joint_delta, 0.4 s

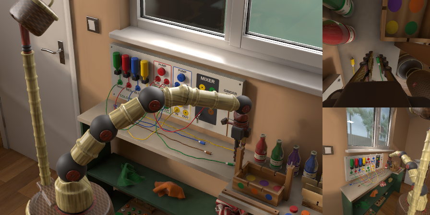R joints 18 41 10 56 0 72 45, 756 -233 59, 1 0 -100, -90 -44 -1, 19. Torso joints 13. Base. Camera -512 -1530 1346, 47 73 -50, 84 -54 0

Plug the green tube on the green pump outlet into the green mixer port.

R490463523548501466455500 B500500500
